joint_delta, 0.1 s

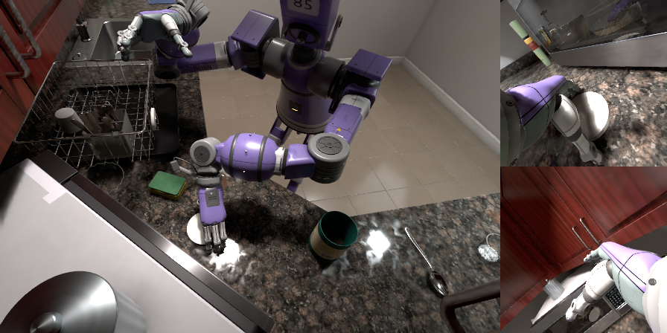R joints 94 52 -16 135 -134 79 -66, 501 -163 410, 63 76 -18, 77 -59 23, 96, tips 15 -12 123, 21 106 124, 4 106 125, -13 107 122. L joints 118 10 -96 79 53 -98 123, 614 22 8, 12 -5 -99, -62 -78 -4, 96, tips 15 24 117, 21 -117 118, 4 -118 119, -12 -118 114. Torso joints 391. Camera 826 252 667, -55 -30 -78, -55 83 7

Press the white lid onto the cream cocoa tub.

L500499499499499500501500t500500500i500500500m500500500r500500500
